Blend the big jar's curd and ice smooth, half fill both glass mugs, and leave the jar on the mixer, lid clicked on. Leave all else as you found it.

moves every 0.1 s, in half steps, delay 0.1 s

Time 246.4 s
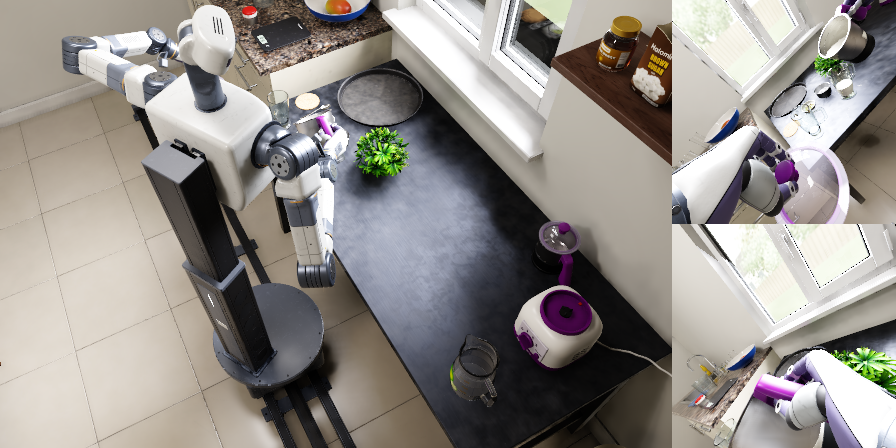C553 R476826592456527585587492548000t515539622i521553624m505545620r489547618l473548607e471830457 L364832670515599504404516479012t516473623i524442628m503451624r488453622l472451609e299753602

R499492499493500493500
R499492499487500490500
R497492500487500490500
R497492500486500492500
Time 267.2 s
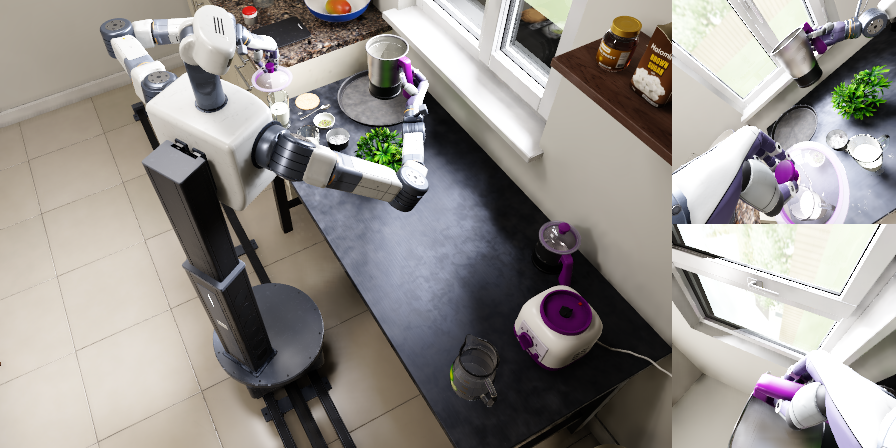C553 R541797625444460573580497560000t515540622i521554624m505545620r489547618l472548608e533797499 L431805646508600504408509461012t516474623i524442628m503451624r488453622l472451609e322756625

hold
hold
hold
L497498497
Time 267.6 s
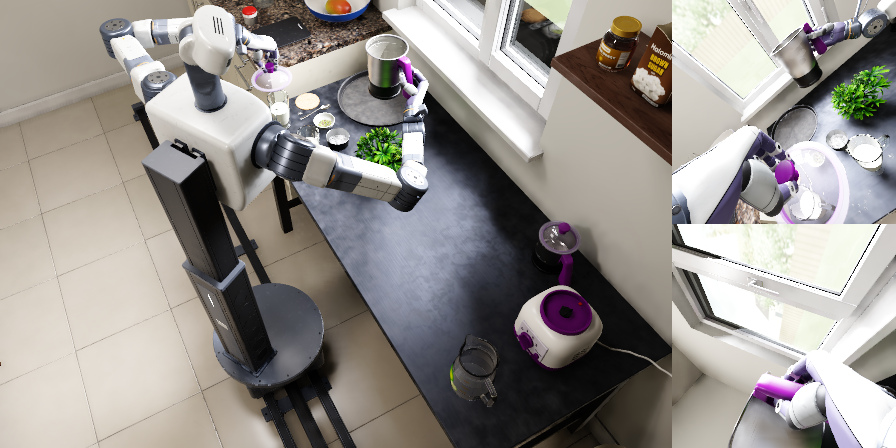C553 R541797625444460573580497560000t515540622i521554624m505545620r489547618l472548608e533797499 L430805647508600504408509461012t516474623i524442628m503451624r488453622l472451609e322756625

hold
hold
hold
hold
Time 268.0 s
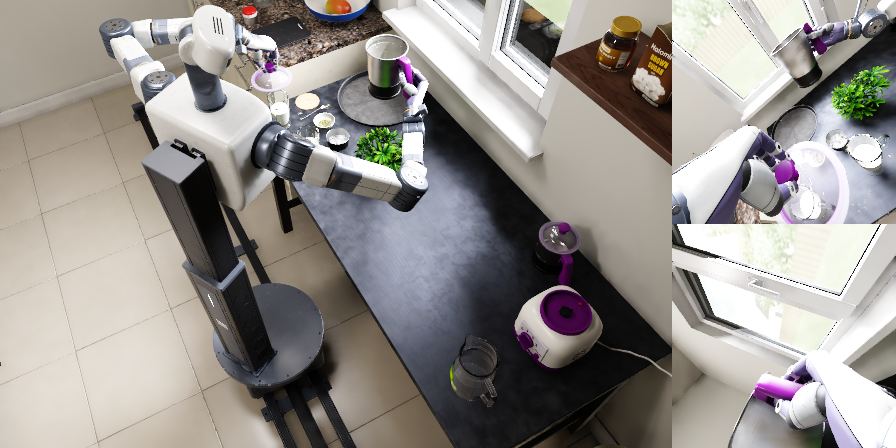C553 R541797625444460573580497560000t515540622i521554624m505545620r489547618l472548608e533797499 L430805646508600504408509461012t516474623i524442628m503451624r488453622l472451609e322756625

Rl501500500 B499499498
B496494494
B492486486
B488477479
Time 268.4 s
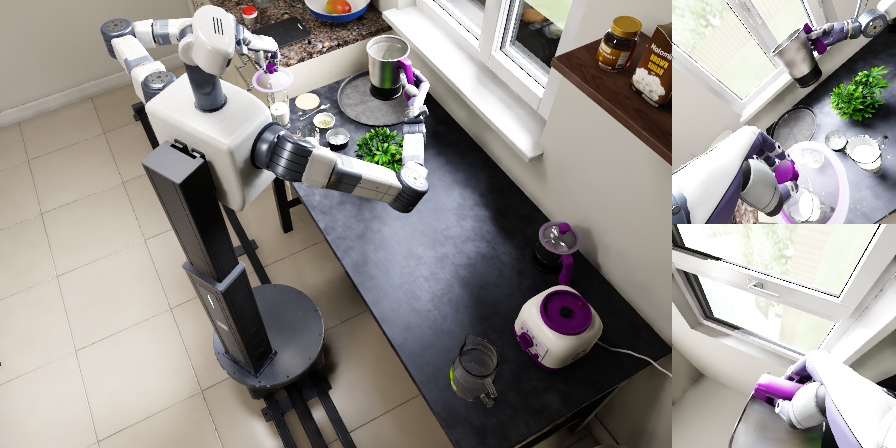C553 R543797621446460574581497558000t515540622i521554624m505545620r488547618l472549608e534797495 L433806644508600503408509462012t516474623i524442628m503451624r488453622l472451609e325756624

Rl501498499 B485469471
L506494489 B481462465
B478455458
B478449454
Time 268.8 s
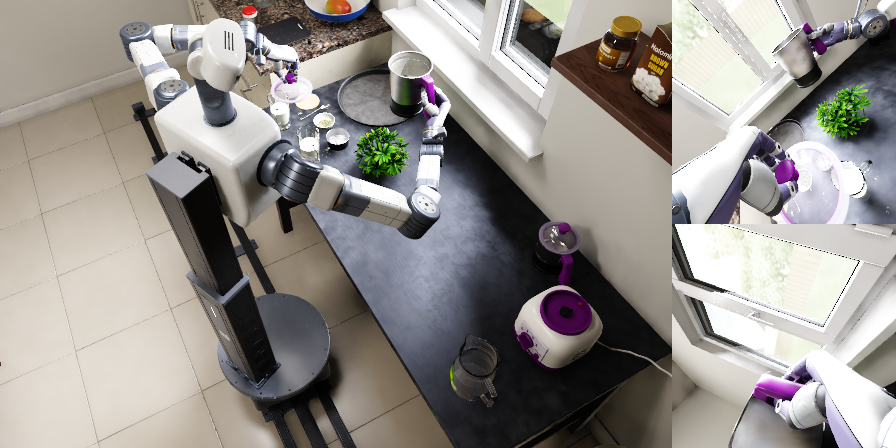C553 R560797596452460578586497551000t515540622i521554624m505545620r488547618l473548608e539797476 L452806628508600502405509470012t516474623i524442628m503451624r488453622l472451609e338756619

B478443450
B477437446
B478433442
B481430441
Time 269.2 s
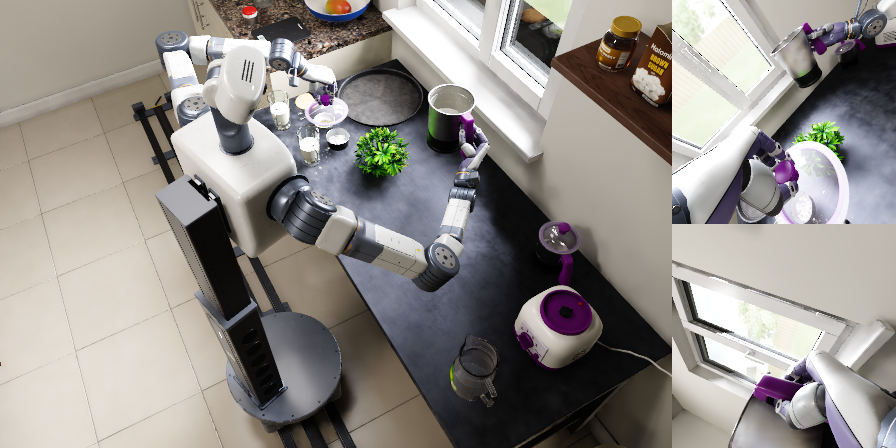C553 R588797544466460585593497536000t515540622i521554624m505545620r489547618l473548608e547797424 L487805593509600501401509487012t516474623i524442628m503451624r488453622l472451609e377756601

B484428440
B487428441
B490429441
B493432444
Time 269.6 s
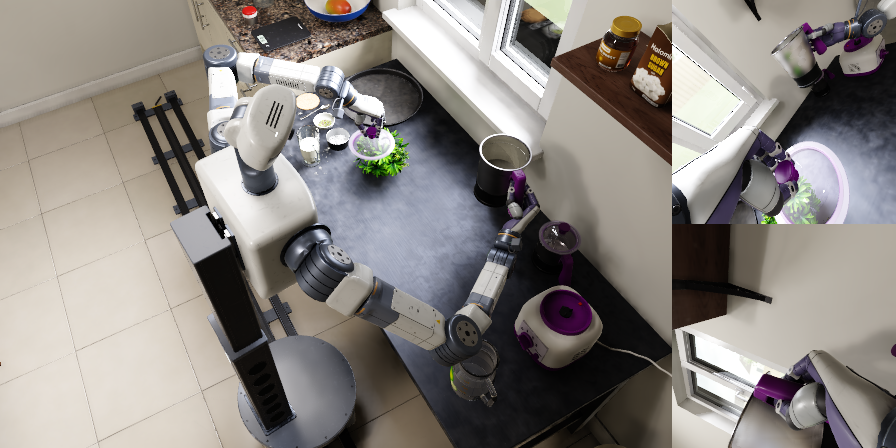C553 R611797494479460589598497522000t515540622i521554624m505545620r489547618l473548608e552797388 L518805559509600500400509502012t516474623i524442628m503451624r488453622l472451609e405756586

B496436447
R494492503504500501500l499499500 B499441451
B502448457
B503455462
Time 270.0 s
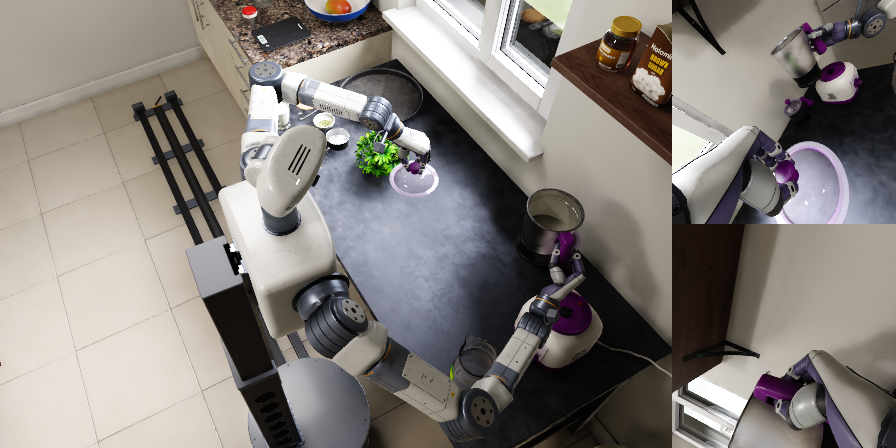C553 R630797439494460591600497505000t515540622i521554624m505545620r489547618l472548608e554797339 L549805518508600499402509518012t516474623i524442628m503451624r488453622l472451609e447756561

R496494507 B503463469
B503472476
B503480483
B502489490
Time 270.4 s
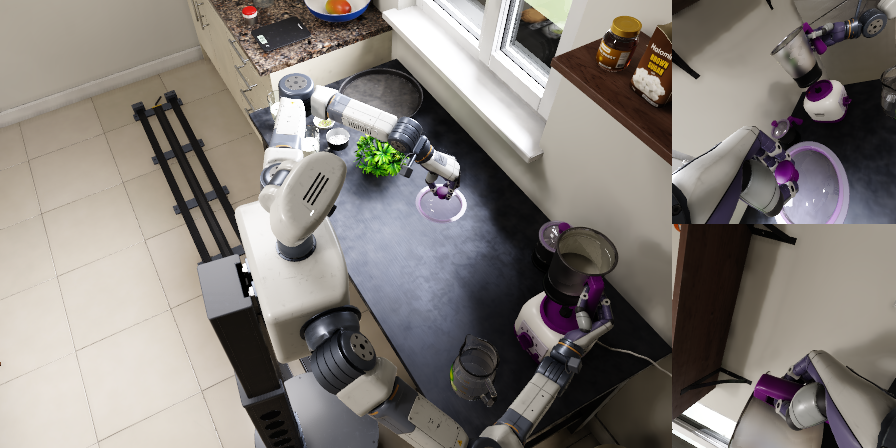C553 R636797416501460592600497498000t515540622i521554624m505545620r489547618l472548608e553797323 L561805500508600498403508525012t516474623i524442628m503451624r488453622l472451609e461756551

hold
hold
hold
hold
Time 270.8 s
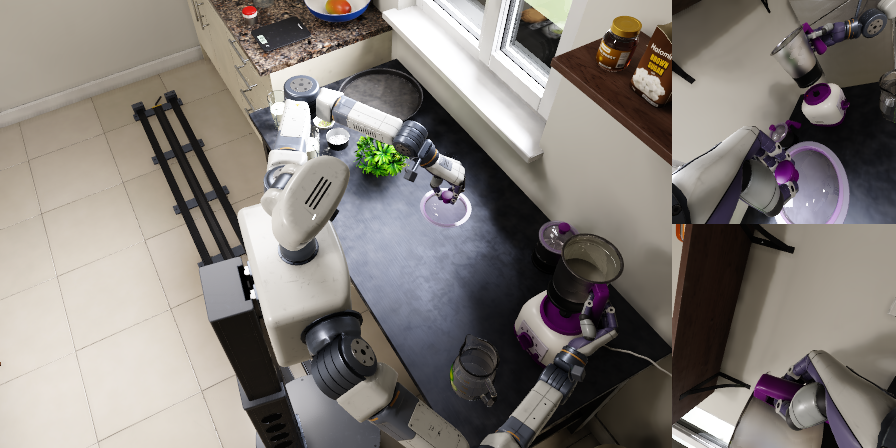C553 R637797413501460592600497497000t515540622i521554624m505545620r489547618l472548608e553797319 L563805498509600498404509526012t516474623i524442628m503451624r488453622l472451609e464756548

hold
hold
hold
hold
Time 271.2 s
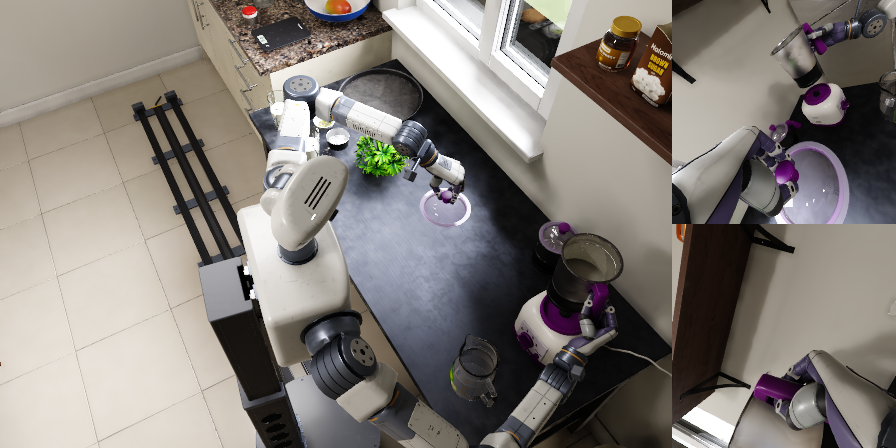C553 R637797413502460592600497497000t515540622i521554624m505545620r489547618l472548608e553797319 L563805498509600498404509526012t516474623i524442628m503451624r488453622l472451609e464756548

hold
R501504501501498499500l501500500
R506518500
R511536500501496499500
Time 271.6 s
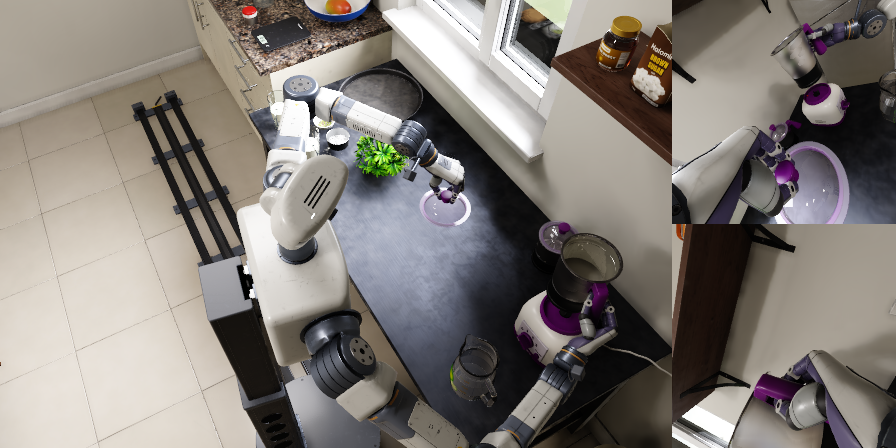C553 R638799413501461592600497498000t515540622i521554624m505545620r489547618l472549608e554797320 L563805498509600498404509526012t516474623i524442628m503451624r488453622l472451609e464756548

R513548501504496499500l501498499
R516552501503496497500
R513554501503496497500
R507548501
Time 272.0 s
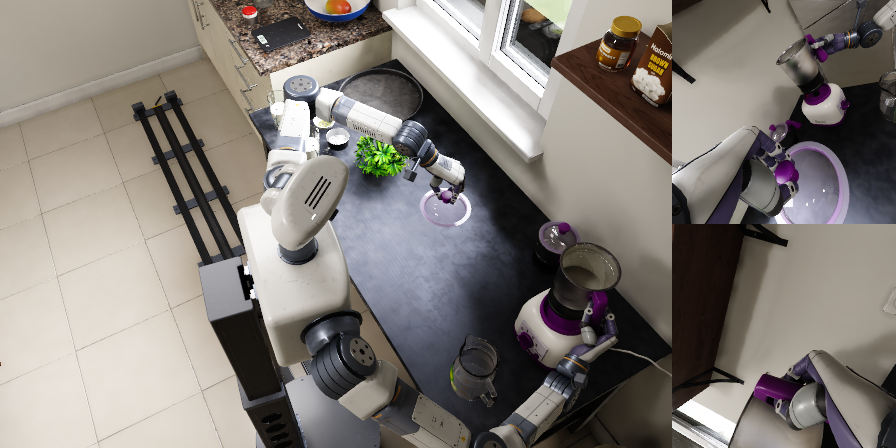C553 R640808413498461592600495500000t515540622i521554624m505545620r489547618l473548608e556798325 L563805498509600498404509526012t516474623i524442628m503451624r488453622l472451609e464756548

R501540501504498499500
R497528500
R497518500
R497508500
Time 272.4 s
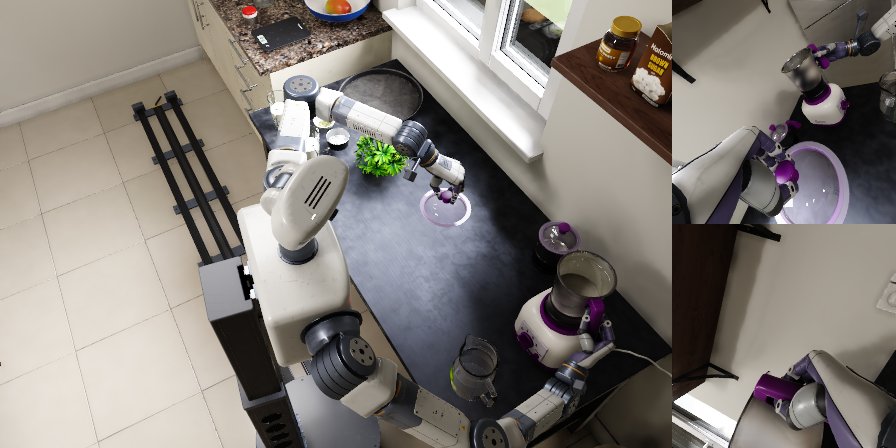C553 R641816413496461592600494502000t515540622i521554624m505545620r489547618l473548607e557801332 L563805498509600498404509526012t516474623i524442628m503451624r488453622l472451609e464756548

hold
hold
hold
R497498500 L511492489500498500500
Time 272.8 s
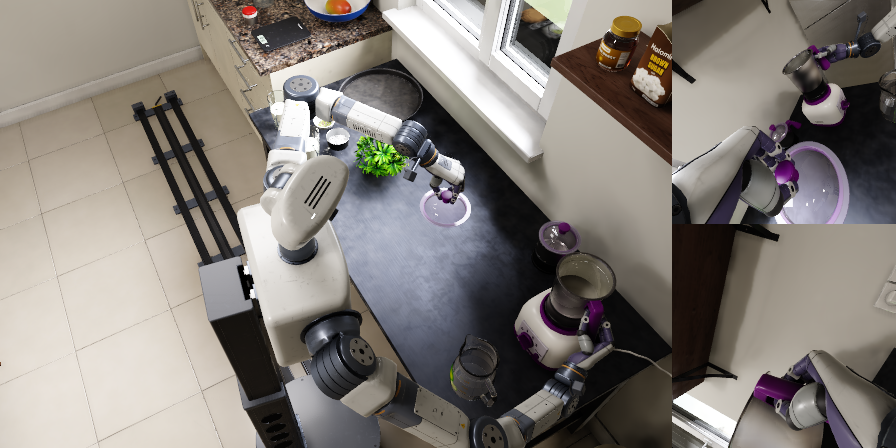C553 R641817413496461592600495502000t515540622i521554624m505545620r488547618l473548607e557801333 L563805498509600498404509526012t516474623i524442628m503451624r488453622l472451609e464756548

R499502499506500500500 L528486474500496500500
R500508500l499499500 L550476457500494500500
R500512500 L564472445503492500500
R500512500 L574468435503490500500
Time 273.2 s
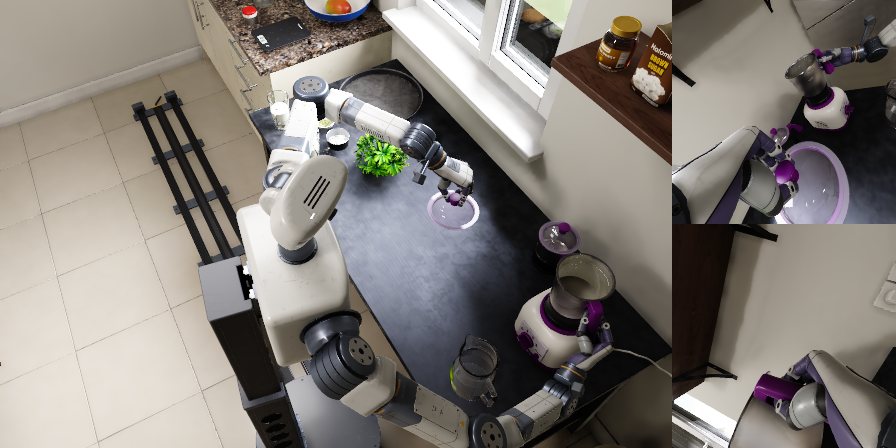C553 R641819413496461592600494502000t515540622i521554624m505545620r489547618l472548608e557802335 L570802493508600498403509523012t516474623i524442628m503451624r488453622l472451609e471756548

R497512500 L577466433501488499500
R497510500 L577464433500488500500e606488460
R499510499e502504518 L576464434500490500500e601482453
R497506500501500501500 L576466434501490499500e597480449
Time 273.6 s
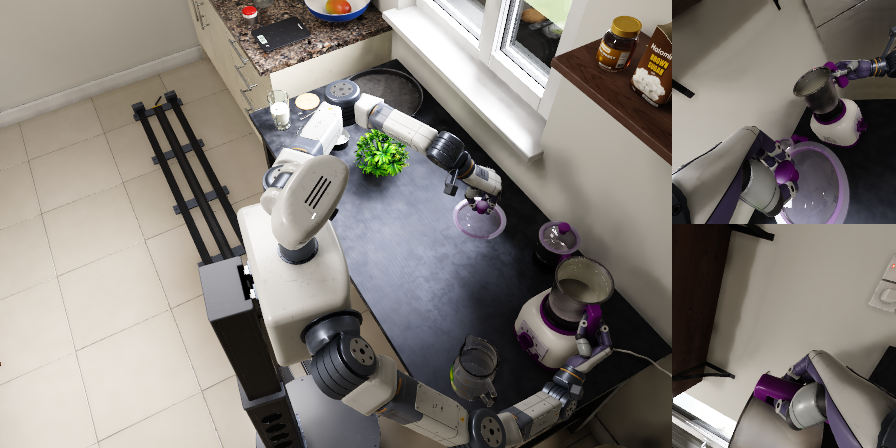C553 R641822413496461592600494502000t515540622i521554624m505545620r489547618l472548608e557803339 L587795479508600499401508515012t516474623i524442628m503451624r488453622l472451609e497754539

R497504500500500500500 L576466434501490499500
L577464435503490500500
R500502500 L577466435501490501500
Rt503531485l501499500 L578466434501490499500
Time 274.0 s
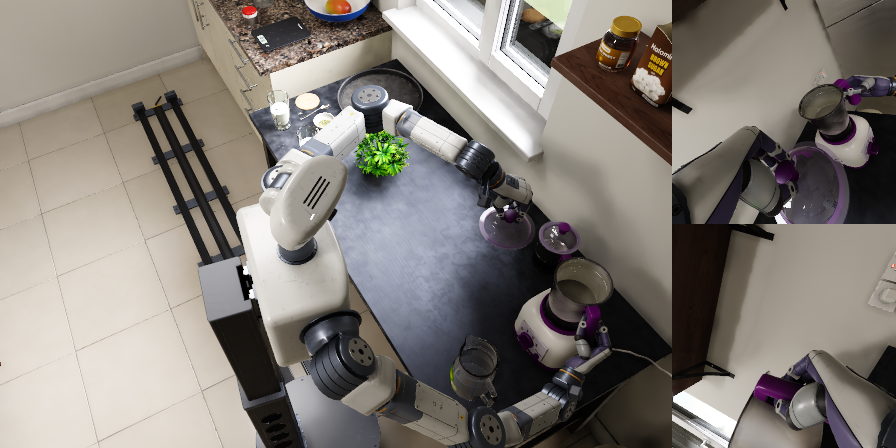C553 R641823413496461592600494502000t515540622i521554624m505545620r489547618l472548608e557803339 L602789466507600501401507509012t516474623i524442628m503451624r488453622l472451609e515751527

L577468435501490499500
L576474437501490499500e567476417
Re500502500 L574482438500490500500
L570492440500490500500
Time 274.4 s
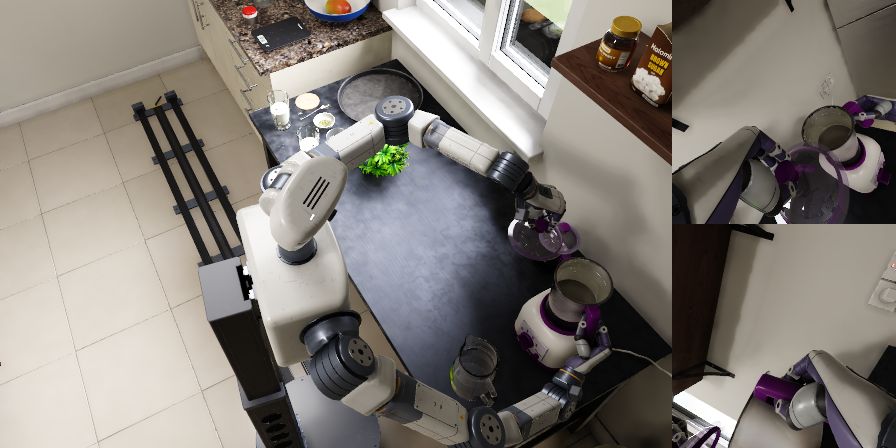C553 R641823413496461592600494502000t515540622i521554624m505545620r489547618l472549608e557804338 L616784454507600502400507502012t516474623i524442628m503451624r488453622l472451609e528747511

R500500500 L570498443501490499500
L567508445501490499500
Rl502498499 L566506444500490497500
L564508445499492499500
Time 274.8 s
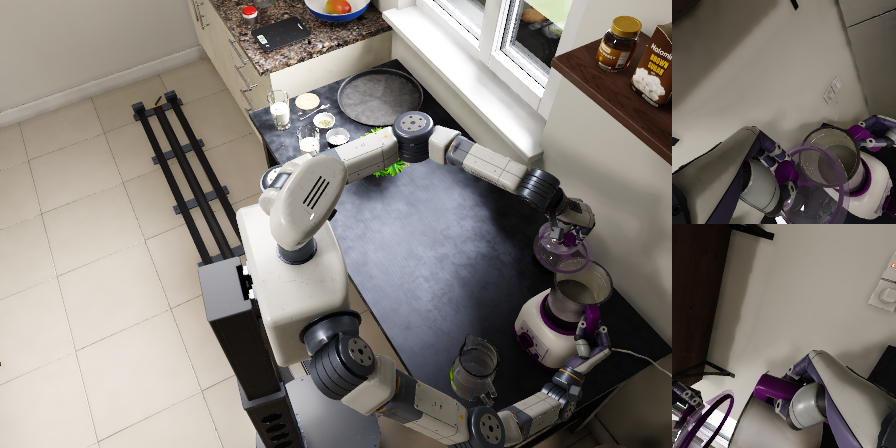C553 R641823413496461592600494502000t515540622i521554624m505545620r489547618l472549608e557803339 L628784444507600503400507496012t516474623i524442628m503451624r488453622l472451609e536746498

L559512451499494499500
L546522461500496500500
L532528473501496499500
L521528484
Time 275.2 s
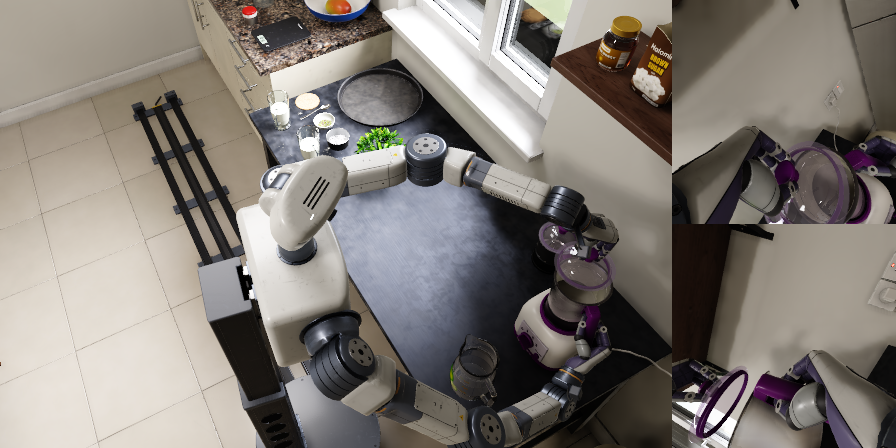C553 R641823413496461592600494502000t515540622i521554624m505545620r489547618l472549608e557803339 L639788435507600503401507492012t516474623i524442628m503451624r488453622l472451609e542748477

L511522491
L506512497
hold
hold
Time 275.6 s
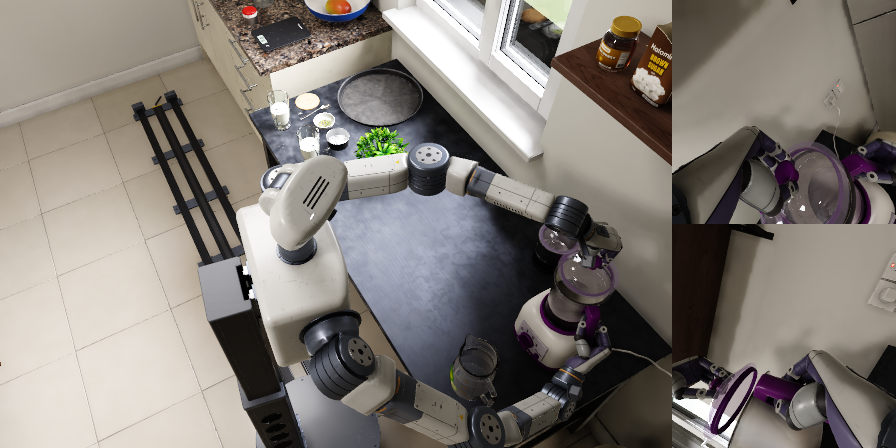C553 R641823413496461592600494502000t515540622i521554624m505545620r489547618l472549608e557803339 L640791433507600503401508491012t516474623i524442628m503451624r488453622l472451609e542750475

L500500500
hold
hold
hold
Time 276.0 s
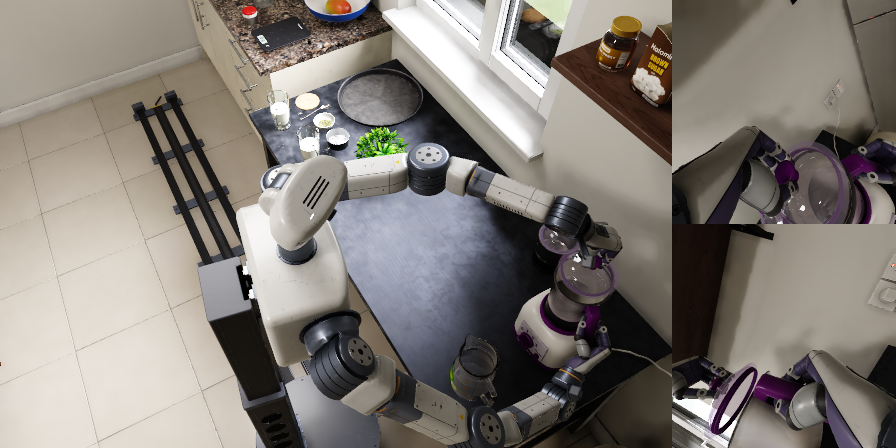C553 R641823413496461592600494502000t515540622i521554624m505545620r489547618l472549608e557803339 L640791433508600503401508491012t516474623i524442628m503451624r488453622l472451609e542750475

Rt502531485l502498499 L503500500
hold
L503500500
hold
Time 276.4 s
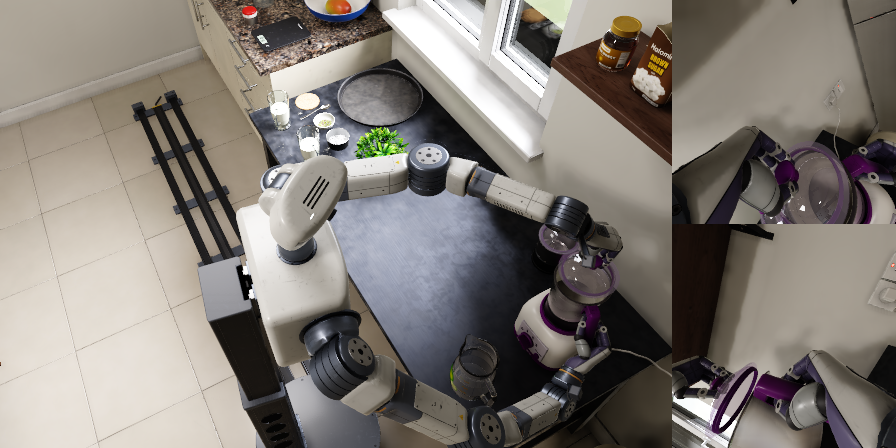C553 R641823413496461592600494502000t515540622i521554624m505545620r489547618l473548608e557803339 L641791434508600503401508491012t516474623i524442628m503451624r488453622l472451609e542750475

hold
hold
L500506500
L500514500
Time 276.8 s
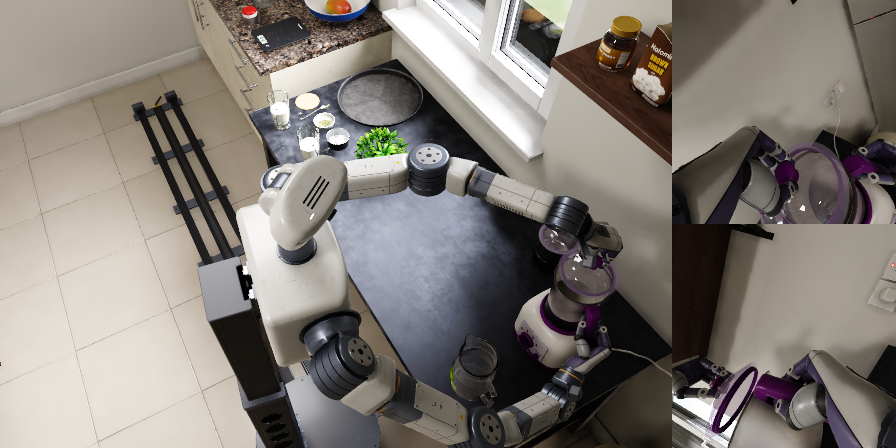C553 R641823413496461592600494502000t515540622i521554624m505545620r489547618l473548608e557803339 L641791434508600503401508491012t516474623i524442628m503451624r488453622l472451609e542750474

L500522500
L501524499
L501524499
L501522499
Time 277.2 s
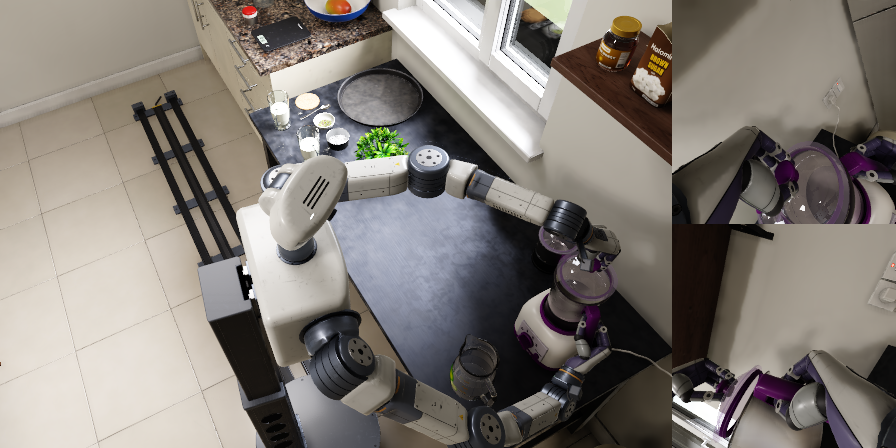C553 R641823413496461592600494502000t515540622i521554624m505545620r489547618l473548608e557803339 L641795433507600503401508491012t516474623i524442628m503451624r488453622l472451609e542752475

L500518500
L500516500
L500514500
L500512500
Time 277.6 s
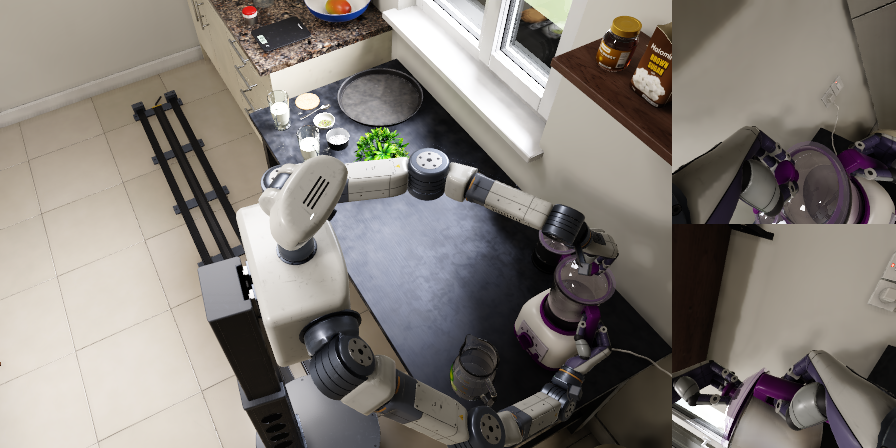C553 R641823413496461592600494502000t515540622i521554624m505545620r489547618l473548608e557803339 L641799433508600503401508491012t516474623i524442628m503451624r488453622l472451609e542754475

hold
hold
L500504500
L501508501
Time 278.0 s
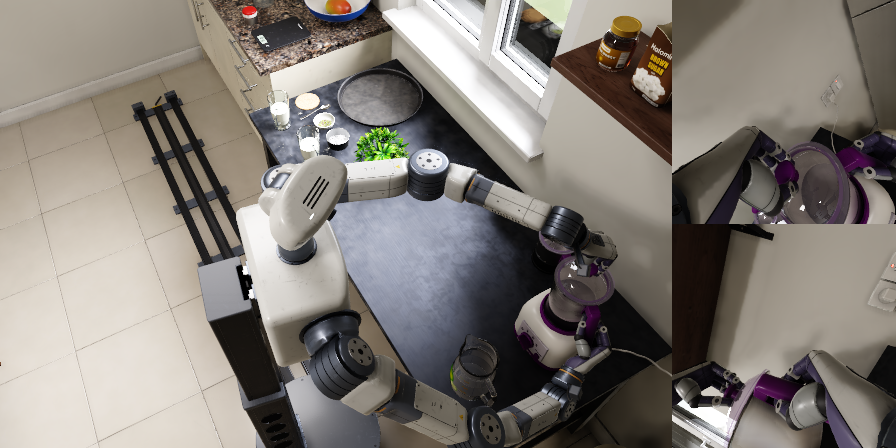C553 R641823413496461592600494502000t515540622i521554624m505545620r489547618l473548608e557803339 L641800433508600503401508491012t516474623i524442628m503451624r488453622l472451609e542755475

L501514501
L501520501499500501500
Rl500498499 L503524500
L504530501
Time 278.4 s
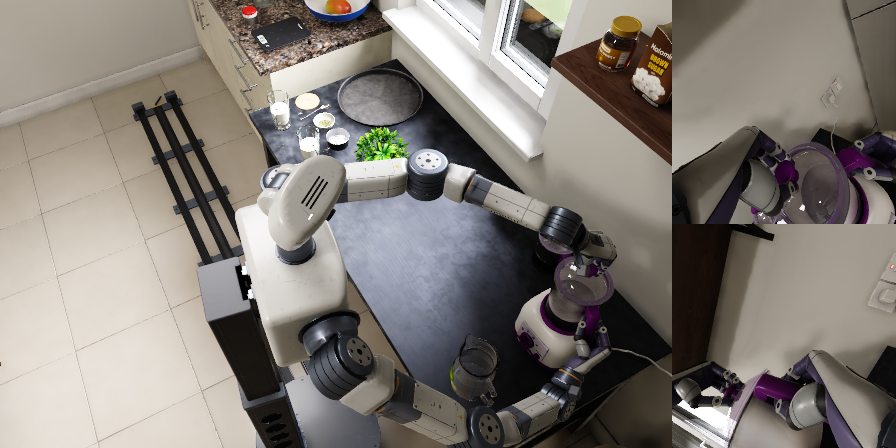C553 R641823413496461592600494502000t515540622i521554624m505545620r489548618l473548607e557803339 L641800433508600502401509492012t516474623i524442628m503451624r488453622l472451609e542755475

L503536503t504461482m502510494
L503542503
Rl500500501 L503546503
L503548503
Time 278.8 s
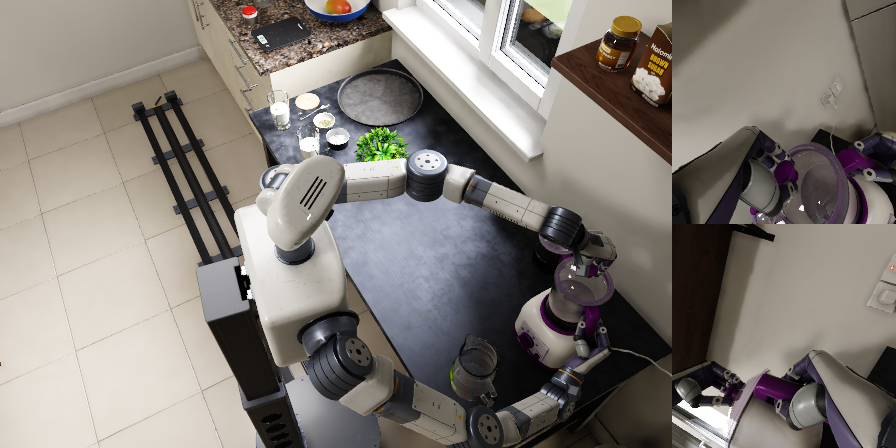C553 R640823413496462592600494501000t515540622i521554624m505545620r488548618l472547607e557803339 L641800433509600502401509492012t515474623i523442628m502452624r488453622l472451609e542756475

hold
L504548504
hold
hold
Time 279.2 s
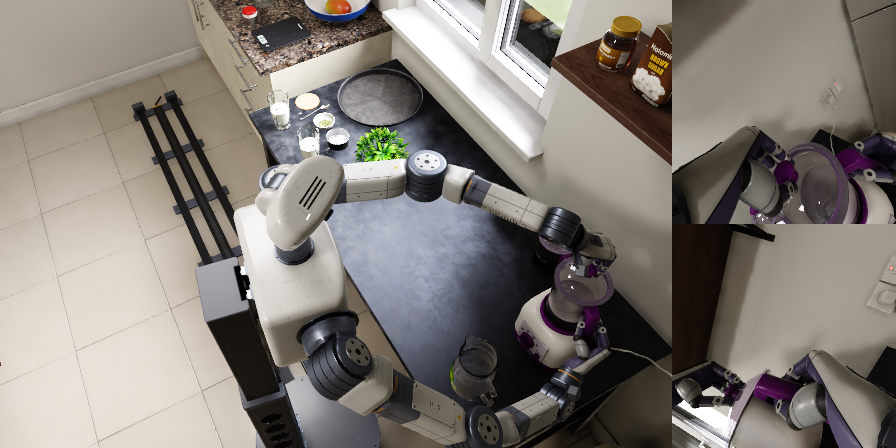C553 R640823412497462592600494501000t515540622i521554624m505545620r488548618l471549609e557803339 L640800433509600502401509492012t515473622i523442628m502452624r488453622l472451609e542756475

L506514503500500503500
L503520503501500504500
L503512503
L500502500
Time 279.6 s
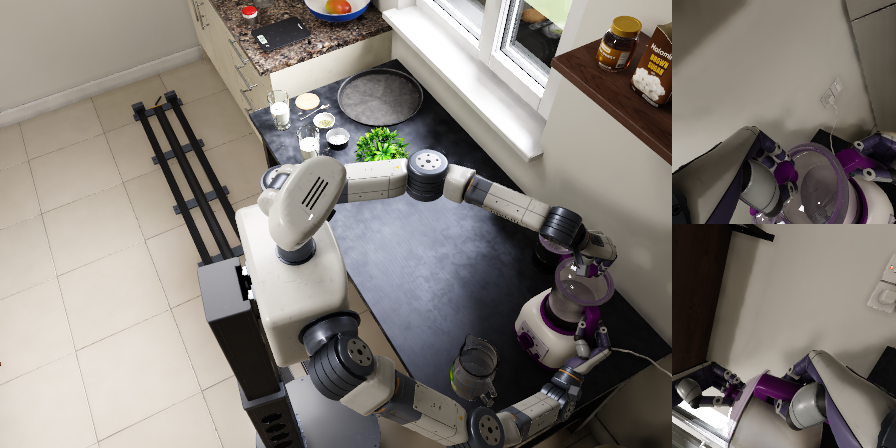C553 R641823413496461592600494502000t515539622i521553624m505545620r489548618l471549609e557803338 L641800433508600502401509492011t515473622i523442628m502452624r488453622l472451609e542756475

L500496500
Rl502499499 L501494499
L500492500
hold
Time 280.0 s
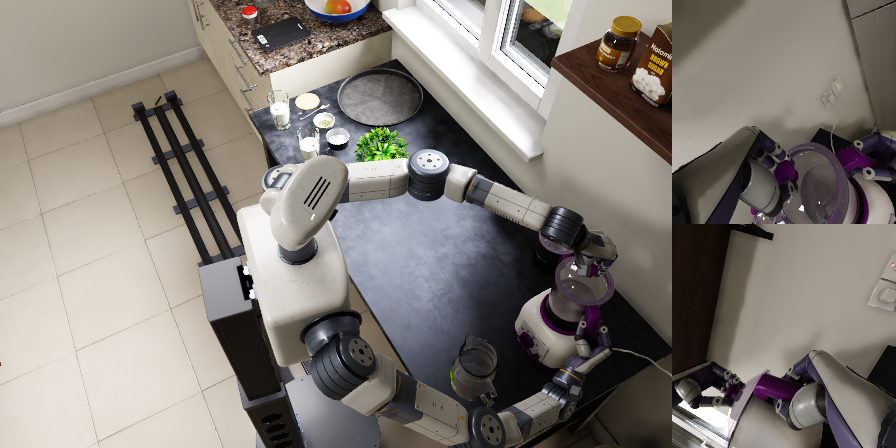C553 R641823413496461592600495502000t515540622i521554624m505545620r489547618l472549608e557803339 L641800433508600503401508492011t516473622i523442628m502452624r488453622l472451609e542756475

Rl502498499
hold
hold
R499502499499500499500t501516494i499485494m500499500r499505503l500499500 L499498499t502479494i497517494m502505497
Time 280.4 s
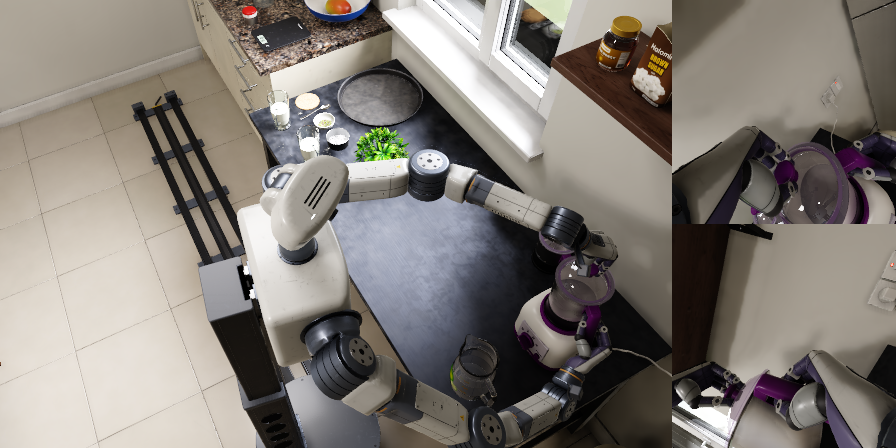C553 R641823413496461592600495502000t515540622i521554624m505545620r489548618l473548608e557803339 L641800433508600503401508492011t516473622i523442628m502452624r488453622l472451609e542755475

R499500499t500501500i500499500m500499500r500499500l500501500 L501500499t500501500i500501500m500501500
Rt500498500i500502500m500502500r500502500l499502500 Lt500502500i500498500m499498500r500498500l500498500
Rt500496500i501503499m500505500r500505500l500503500 Lt500503500i500497500m499496500r500495500l499496500
R499500499t499488501i500511499m500514502r499515502l499516501 Lt500507500i500485499m497483500r499485500l500487500
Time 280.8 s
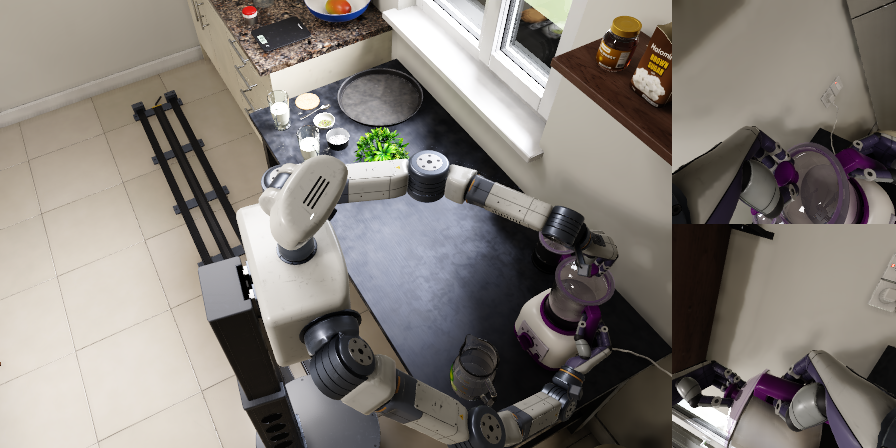C553 R641823413496461592600494502000t515538622i520557625m505546620r489548618l472550608e557803339 L641800433508600503401508492016t516477623i523440628m502451624r488452621l472450609e542755474

Rt499471502i500521500m500524504r500525503l501531501 Lt500520500i499478497m500465501r498469501l501475501
Rt500472501i500524500m500528504r499528503l499526502 Lt500527500i498477497m501469501r499467501l499470501
Rt500485501i500516501m500519503l501516500 Lt500515500i498486498m502482500r499479500l499478500
Rt500497500i501507500m500513501r500511500l501507500 Lt500499501i499495500m503494500r502490499l501487498
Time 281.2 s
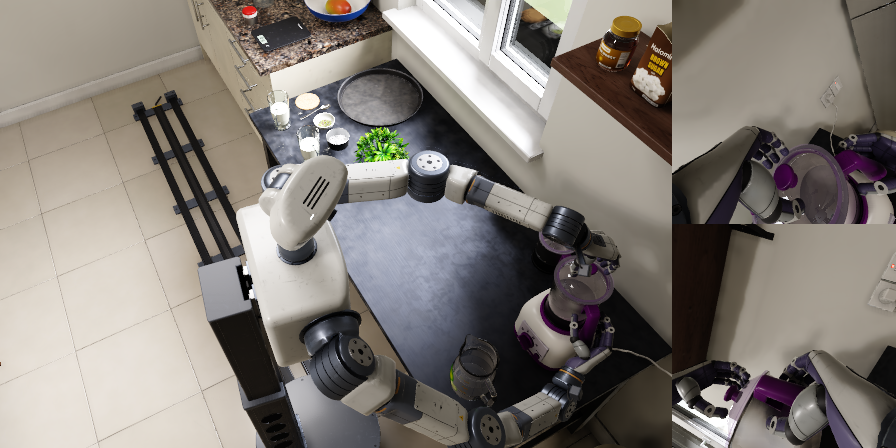C553 R641823413496461592600494502051t515510624i520580625m505573624r488577622l471579610e557803339 L641800433508600503401508492068t515500624i522416625m501418625r486420623l471421611e542755474

Rr500504500l501506499 Lt500491501l502494499
hold
R501500501m500502500 Lt500496500
hold
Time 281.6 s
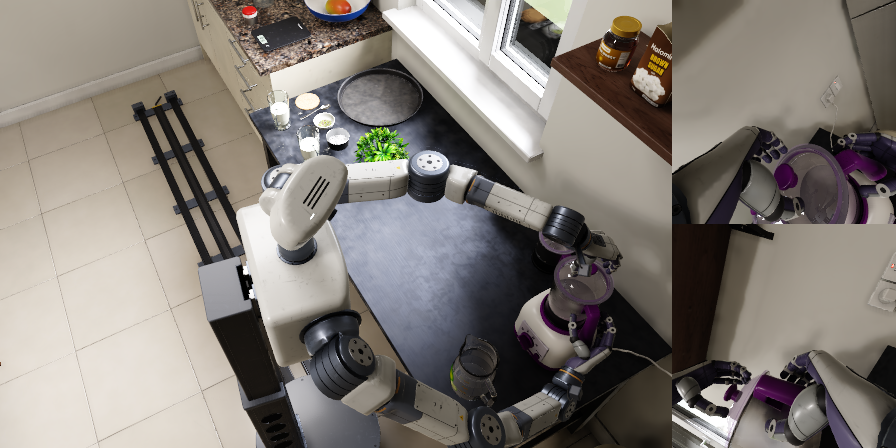C553 R641823413496461592600494502057t515510624i521583625m504582625r488583622l472586609e557803339 L641800433507600503401508492063t515493624i521414625m504415625r488414622l473412610e542755474

Ll499498499
hold
Ll500500499
Ll500501500
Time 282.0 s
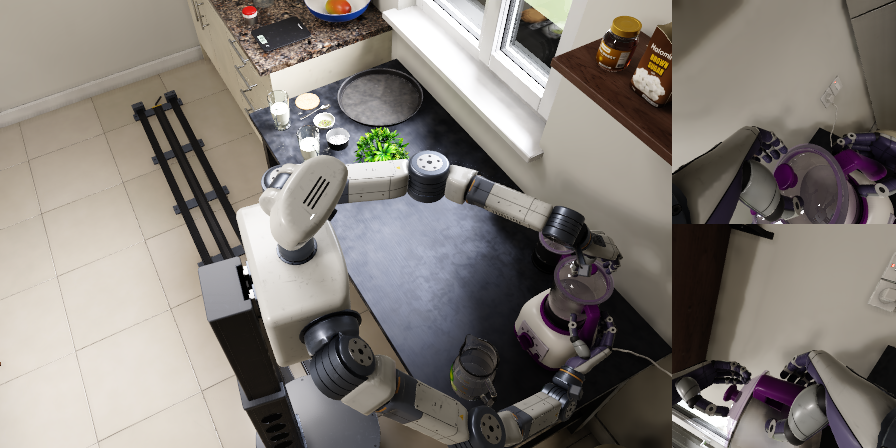C553 R641823413496461592600494502058t515510624i521583625m504583625r488583622l472586609e557803339 L641800433507600503401508492063t515492624i521414625m504415625r488414622l472411609e542755474

R500500494499500501500 L500496500
R501498487496500501500 L499486501501498499500
R501494473492500503500 L499472501
R502490460486498503500 L497458500
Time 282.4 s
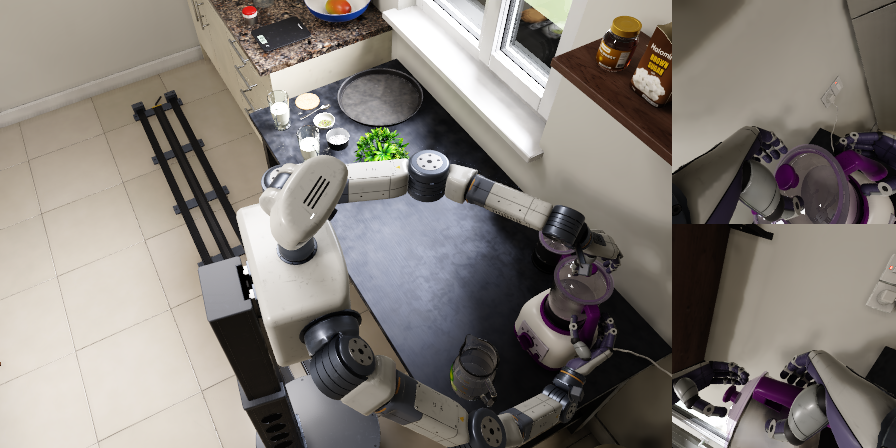C553 R641823411496464593600495502058t515510624i521583625m504583625r488583622l472586609e557802336 L641798433508600503401508491063t515492624i521414625m504415625r488414622l472412609e542754474

R502488449480498503500 L494452503
R502486446477498503500 L487452507
R501486448477498503500 L475458520
R501486448480500503500 L458468534e484480571
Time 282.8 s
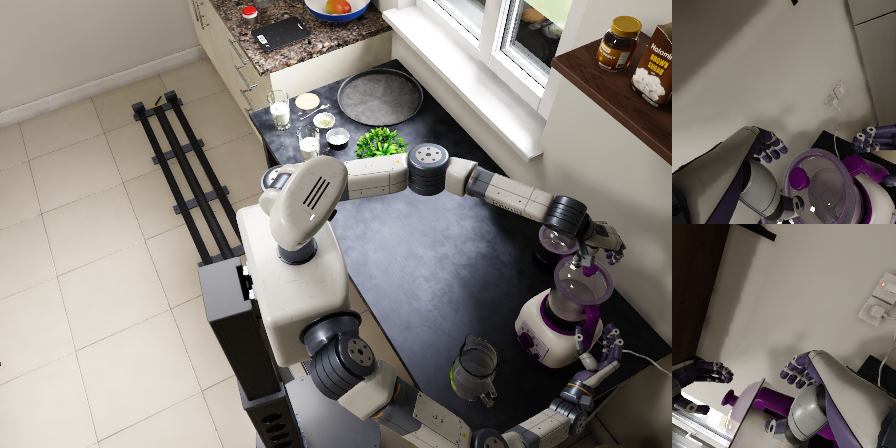C553 R642821402496475597600498504058t515510624i521583625m504583625r488583622l472586609e557797326 L640790434508600503401509491063t515492624i521414625m504415625r488414622l472412609e542751476

R499484446483506503500e486464437 L441476549
R494482446486514503500 L430482557
R484474445493522502500 L424482558
R468474444497528500500 L422488560
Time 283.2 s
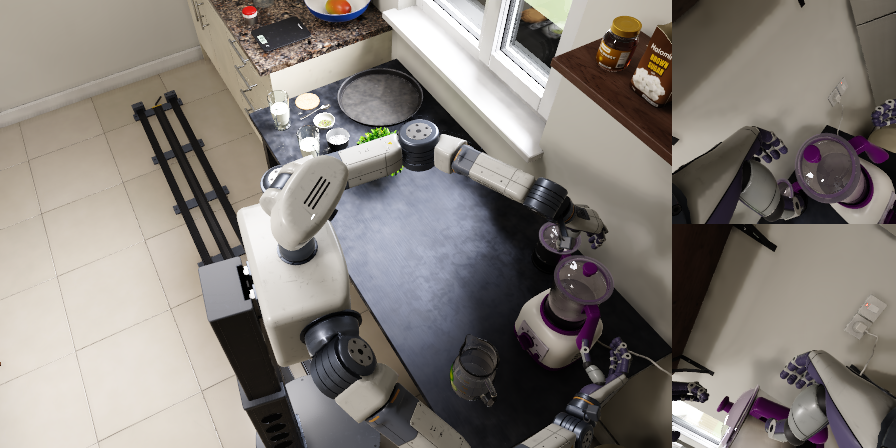C553 R642818392502485599600500498058t515510624i521583625m504583625r488583622l472586609e554790313 L629785443509600503401509491063t515492624i521414625m504415625r488414622l472412609e538747492

R457468447500532500500 L424486558
R446464453500530500500 L427486558
R446468461500524500500 L436488549
R456472471499518499500 L450490540
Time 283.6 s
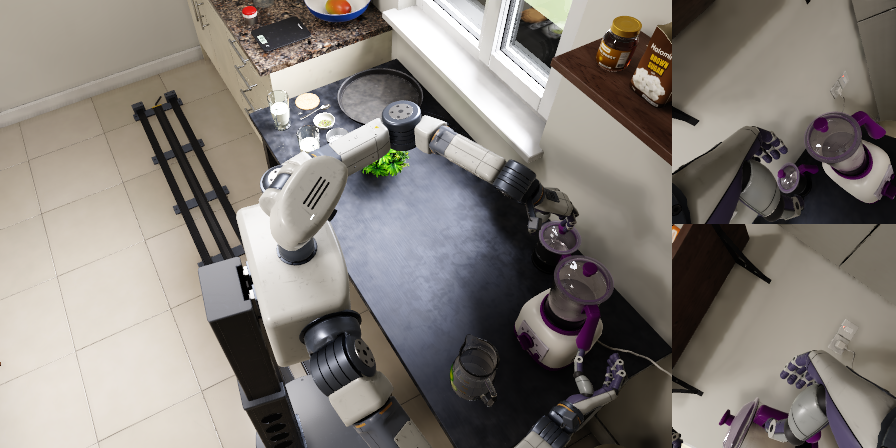C553 R634812382522486597598500478058t515510624i521583625m504583625r488583622l472586609e541791299 L614782454509600503401509491063t515492624i521414625m504415625r488414622l472412609e530747509

R473484482500512500500 L468494524
R489494492
hold
L503502500
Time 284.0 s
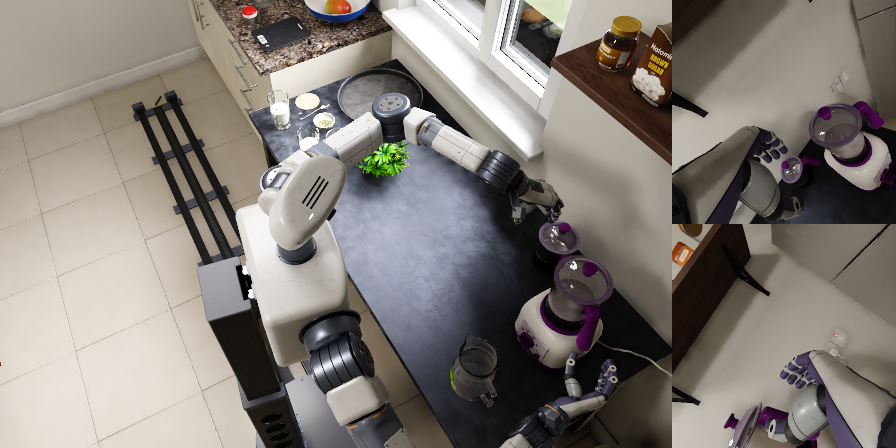C553 R629809379529486595596500471058t515510624i521583625m504583625r488583622l472586609e532791293 L608781459508600503401509491063t515492624i521414625m504415625r488414622l472412609e524747517

hold
hold
hold
hold
